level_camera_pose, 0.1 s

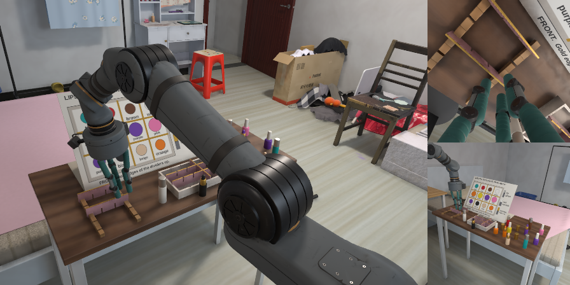R -223 556 706, 13 99 10, -60 0 80, 24. Base. Camera 1375, 3 48 87, 100 -6 0
R444639426513599510440500580024 B500500500

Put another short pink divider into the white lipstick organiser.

R445641427513599510441500580024
